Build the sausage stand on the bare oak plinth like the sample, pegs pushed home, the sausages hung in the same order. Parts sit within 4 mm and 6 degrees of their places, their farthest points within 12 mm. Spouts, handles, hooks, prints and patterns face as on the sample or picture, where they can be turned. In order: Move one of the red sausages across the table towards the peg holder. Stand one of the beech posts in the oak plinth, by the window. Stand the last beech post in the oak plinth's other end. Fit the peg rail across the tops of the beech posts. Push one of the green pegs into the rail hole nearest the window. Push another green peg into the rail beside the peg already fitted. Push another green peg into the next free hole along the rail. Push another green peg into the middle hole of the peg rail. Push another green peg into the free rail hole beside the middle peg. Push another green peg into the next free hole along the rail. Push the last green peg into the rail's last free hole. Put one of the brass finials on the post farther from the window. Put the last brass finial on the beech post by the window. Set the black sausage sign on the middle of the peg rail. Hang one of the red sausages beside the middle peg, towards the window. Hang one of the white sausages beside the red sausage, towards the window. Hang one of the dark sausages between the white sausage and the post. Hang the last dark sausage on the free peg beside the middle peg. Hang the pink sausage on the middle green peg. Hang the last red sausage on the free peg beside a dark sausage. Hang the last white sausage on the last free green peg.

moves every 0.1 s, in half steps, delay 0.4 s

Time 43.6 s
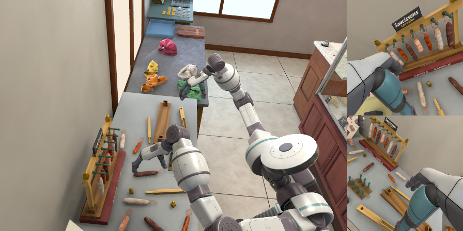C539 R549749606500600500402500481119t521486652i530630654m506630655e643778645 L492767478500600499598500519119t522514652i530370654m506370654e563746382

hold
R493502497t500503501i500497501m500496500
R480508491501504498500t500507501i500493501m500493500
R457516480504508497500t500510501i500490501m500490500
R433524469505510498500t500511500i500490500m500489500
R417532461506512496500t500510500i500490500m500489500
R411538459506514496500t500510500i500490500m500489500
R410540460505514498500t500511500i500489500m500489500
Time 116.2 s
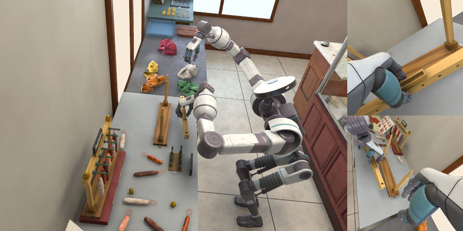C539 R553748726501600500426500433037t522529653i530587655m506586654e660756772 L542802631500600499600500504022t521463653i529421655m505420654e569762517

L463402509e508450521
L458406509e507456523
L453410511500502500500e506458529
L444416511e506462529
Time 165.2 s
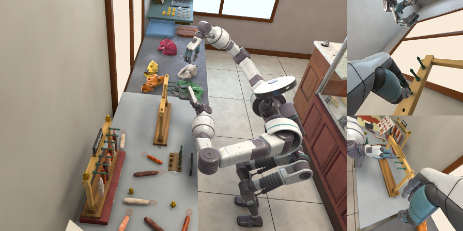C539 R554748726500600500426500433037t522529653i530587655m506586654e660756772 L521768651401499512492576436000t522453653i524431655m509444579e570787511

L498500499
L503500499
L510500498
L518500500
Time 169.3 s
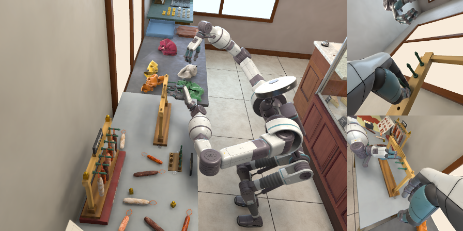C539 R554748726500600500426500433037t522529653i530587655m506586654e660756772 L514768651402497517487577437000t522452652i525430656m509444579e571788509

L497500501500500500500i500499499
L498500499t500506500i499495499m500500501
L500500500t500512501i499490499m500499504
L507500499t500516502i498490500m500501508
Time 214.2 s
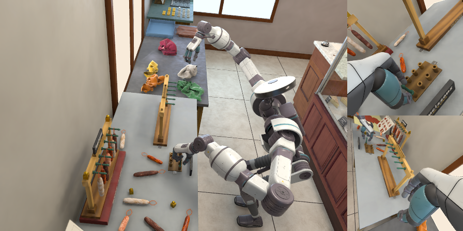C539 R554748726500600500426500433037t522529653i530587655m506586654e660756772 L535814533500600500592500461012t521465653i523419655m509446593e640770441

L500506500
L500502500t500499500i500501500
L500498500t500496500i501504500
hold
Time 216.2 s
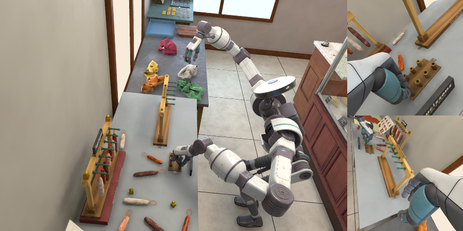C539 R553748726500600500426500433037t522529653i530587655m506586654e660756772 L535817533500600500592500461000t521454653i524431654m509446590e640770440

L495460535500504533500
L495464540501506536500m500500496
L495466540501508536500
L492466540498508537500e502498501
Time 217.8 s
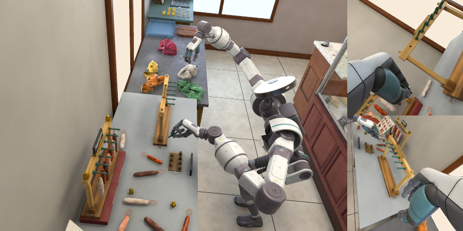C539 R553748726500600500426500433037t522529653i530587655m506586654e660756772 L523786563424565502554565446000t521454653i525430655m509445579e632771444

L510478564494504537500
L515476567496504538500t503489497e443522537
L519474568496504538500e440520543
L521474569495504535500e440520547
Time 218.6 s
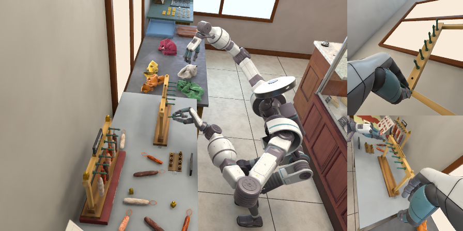C539 R553748726501600500426500433037t522529653i530587655m506586654e660756772 L524774588402521504514578438000t521454653i525430655m509445579e610779457

L480498504
L489498499
hold
hold
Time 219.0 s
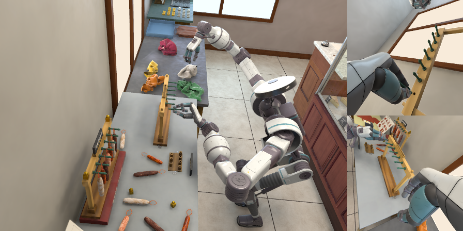C539 R553748727501600500426500433037t522529653i530587655m506586654e660756772 L524769600400502506498576436000t522453653i525430655m509445579e600782465

L500502500
hold
hold
hold
L497500501500502500500
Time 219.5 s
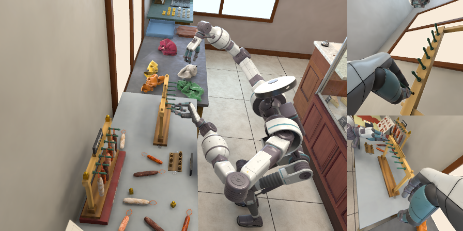C539 R554748726500600500426500433037t522529653i530587655m506586654e660756772 L522768600400501506497576436000t522453653i525430655m509445579e600782466

L493500501
L487500500501504498500
L484500501
L484500501
L487500500
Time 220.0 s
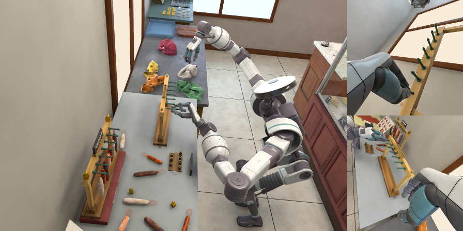C539 R554748726500600500426500433037t522529653i530587655m506586654e660756772 L522769600400501506497576436000t522453653i525430655m509445579e600782466

L491500500
L496500500e498490499
Le498490499
L497500501
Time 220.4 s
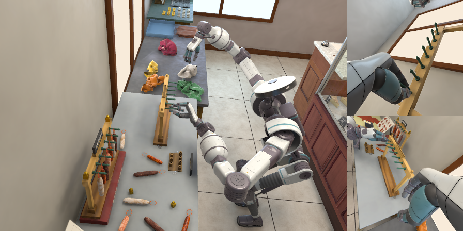C539 R553748726500600500426500433037t522529653i530587655m506586654e660756772 L519769600400502508496577436000t522453653i525430655m509445579e599782466

hold
Lt503487496i502513496
L496500500t503486495i502514495
L491500500500502500500
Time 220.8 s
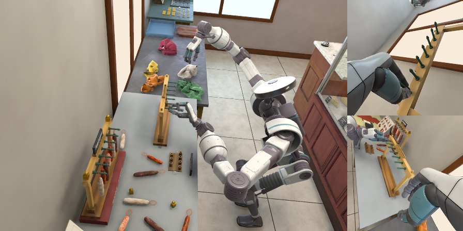C539 R554748726501600500426500433037t522529653i530587655m506586654e660757772 L518768600400502508496577436000t522453653i525430655m509445579e599781466

L485500500
L475502497501502498500
L465502499
L456504499499500497500
L452506499
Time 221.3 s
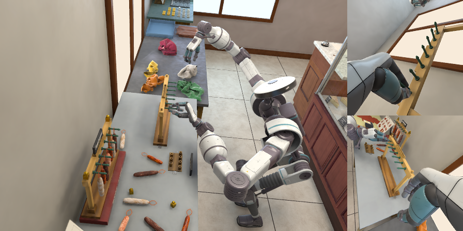C539 R554748726500600500426500433037t522529653i530587655m506586654e660756772 L517768600400502509496577436000t522453653i524431655m509445579e599781466

L454506499
L462506500
L470504499t501486496i502515495e494496508
Le495492506
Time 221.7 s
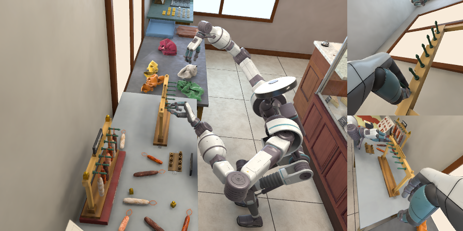C539 R554748726500600500426500433037t522529653i530587655m506586654e660756772 L515768601401503510496577436000t522453652i524431655m509445579e599782466

hold
hold
hold
L478504499t502489497i502511497
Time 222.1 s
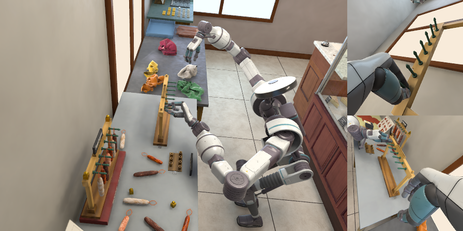C539 R554748726500600500426500433037t522529653i530587655m506586654e660756772 L511768601401503510496577436000t521453652i525431654m509445579e598782467

L485502500t501496499i501504499
L491502500t500500499i500499500
L496502500t500501500
L497502501i500499500
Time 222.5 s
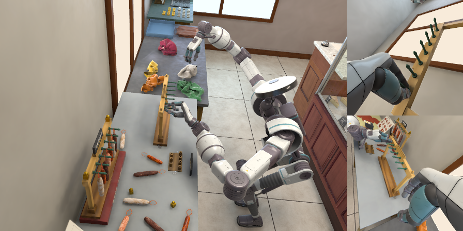C539 R554748726500600500426500433037t522529653i530587655m506586654e660756772 L511768601401503510496577436000t521454653i525431655m509445579e598781467

L498502499i500499500
L505502498t500502500i499496500
L516500499t500507500i498491500m500500502
L537500497t500511500i498488500m500500505e510494487
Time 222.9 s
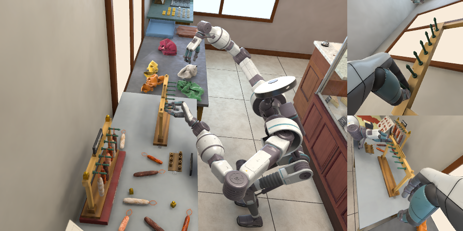C539 R554748726500600500426500433037t522529653i530587655m506586654e660756772 L511768601401503510496577436000t521456653i525431655m509445579e598781467

L554500497t501507500i499492500m500501505e515494483
L564500495m500501509e518498486
L561498489503498499500m500500506e519500482
L540506472507492494500t500504500i499497500m500499505
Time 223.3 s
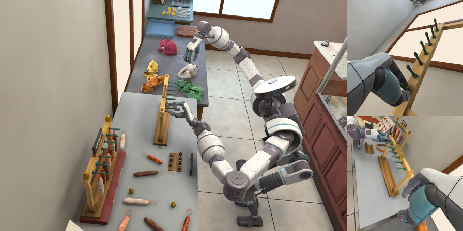C539 R553748727501600500426500433037t522529653i530587655m506586654e660756772 L514768601401503510496577436005t521460653i524424655m509445580e598782467

L517516455512484493500t500507500i499493500m500500503
L493520435516478490500t500508500i499492500m499500503e520518485
L477526421519474487500e520514485
L473526417522472486500m500500502e518512486
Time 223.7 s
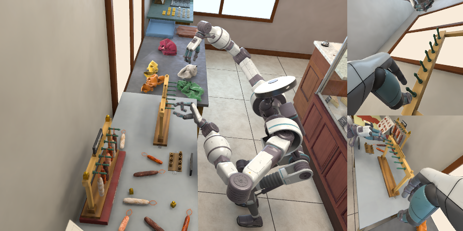C539 R554748726500600500426500433037t522529653i530587655m506586654e660756772 L525768599400503509497577436012t521465653i523418655m509446588e602781463

L473530417522470486500e515514487
L475530416522470486500e516514490
L479534417522472486500e517512488
L485536418523472484500e517512488
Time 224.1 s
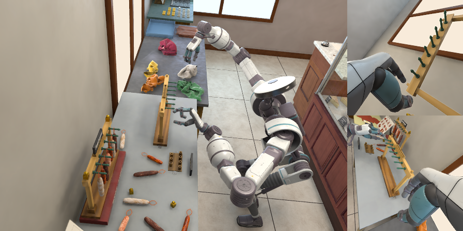C539 R553748726500600500426500433037t522529653i530587655m506586654e660756772 L524773584401512494514584448025t521473653i522410655m508445592e607784460

L487540419522472482500e518510486
L492540419522474482500e522508486
L496542419522474482500e523504484
L500546420523474480500e524500482
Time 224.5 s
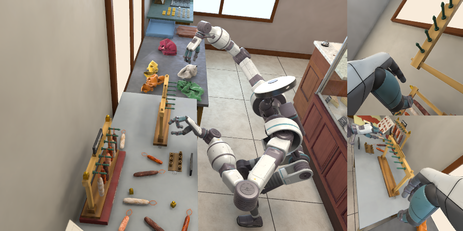C539 R553748727500600500426500433037t522529653i530587655m506586654e660756772 L520779567405523480529589464025t521473653i522410655m509446593e611786457

L503548422523476480500
L508550422523476480500
L510552421524476478500
L512550422524478478500
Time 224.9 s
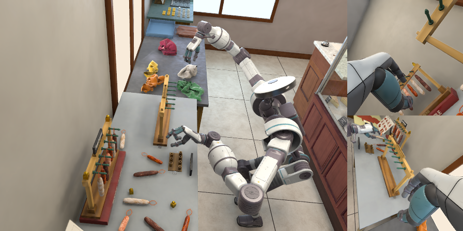C539 R554748726500600500426500433037t522529653i530587655m506586654e660756772 L519790548415542467548587488025t521473653i522410655m509446593e616788453

L514546423522480477500e541486477
L514540423522480477500
L510532423524480476500
L508526422524482476500
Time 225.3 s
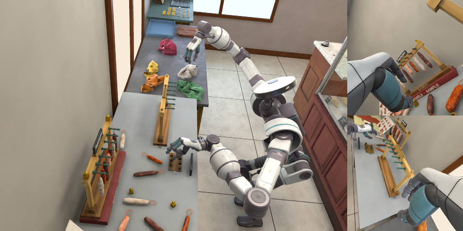C539 R554748726500600500426500433037t522529653i530587655m506586654e660756772 L521802531429560463560579512025t521473653i522410655m509446593e623789449

L506520421523482475500
L504514420523482475500
L501508421523484475500
L500500420523484473500
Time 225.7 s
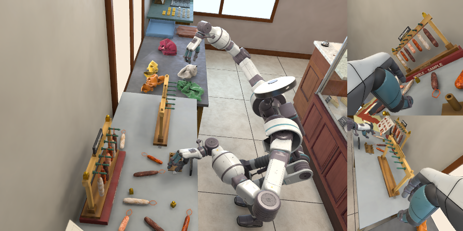C539 R554748727500600500426500433037t522529653i530587655m506586654e660756772 L524811514446577466569564533025t521474653i522410655m509446593e633787443

L497494421523484473500e527478490
L495488420523484475500
L493482420523486475500
L494482418523486473500
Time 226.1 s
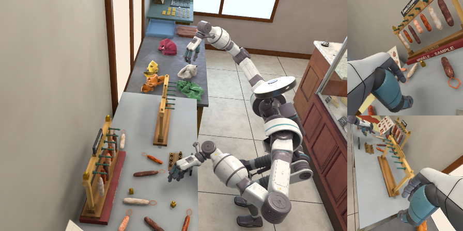C539 R553748726500600500426500433037t522529653i530587655m506586654e660756772 L526814498465590475574544551025t521474653i522410655m509446593e642784439

L493480421523486475500
L495494436518488480500
L495510454512492484500
L497520474
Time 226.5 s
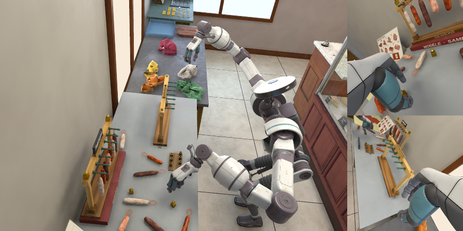C539 R554748727500600500426500433037t522529653i530587655m506586654e660756772 L526812482485598488574519565025t521474653i522410655m509446593e647780438

L498520490502498496500
L501512498
hold
hold
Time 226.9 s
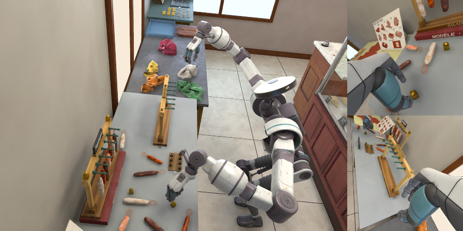C539 R554748726500600500426500433037t522529653i530587655m506586654e660756772 L525812470500600500570500571025t521474653i522410655m509446593e647779438

L500504500
L500512500
L500524500
L500532500
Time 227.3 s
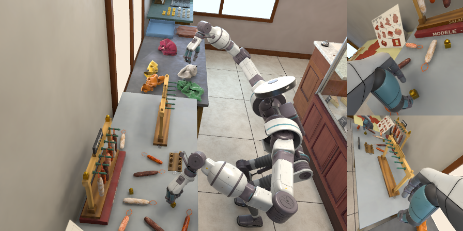C539 R554748726500600500426500433037t522529653i530587655m506586654e660756772 L525814469500600501570499572025t521474653i522410655m509446593e647780438

L502538501
L502540501499500502500t500499500i500502500
L500538500t500495500i500505500
L500532500
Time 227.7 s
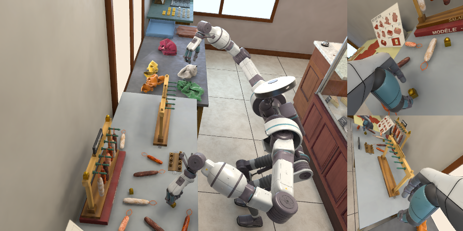C539 R554748726500600500426500433037t522529653i530587655m506586654e660756772 L525817469500600500570499572025t521474653i522410655m509446593e647780438

L500520500i501505500
L500512500t500497500i501505500
Lt500497500i501505500
Li500505500
